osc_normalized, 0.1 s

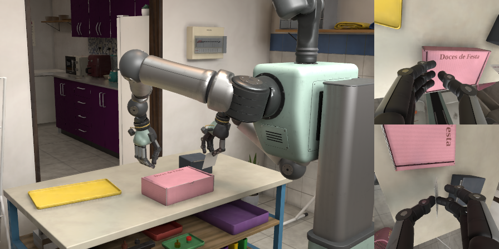R 574 -121 992, 31 1 -95, 95 2 31, 0, tips 0 -9 142, 23 24 147, 0 6 141, -23 24 146. L 619 167 991, 0 -26 -97, 1 -97 26, 4, tips 0 12 145, 23 -10 147, 0 -10 147, -23 -10 147. Base. Camera -703 1094 1484, 75 -63 -21, -64 -77 1

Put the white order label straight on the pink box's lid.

[-0.023, 0.019, 0.023, 0.001, -0.098, -0.007, 1.00, 0.000, 0.000, 0.000, 0.000, 0.000, 0.000, 0.000, 0.000, 0.000, 0.000, 0.000, 0.000, 0.002, 0.002, -0.002, 0.000, 0.000, 0.000, 0.94, 0.000, 0.000, 0.000, 0.000, 0.000, 0.000, 0.000, 0.000, 0.000, 0.000, 0.000, 0.000, 0.000, 0.000, 0.000]
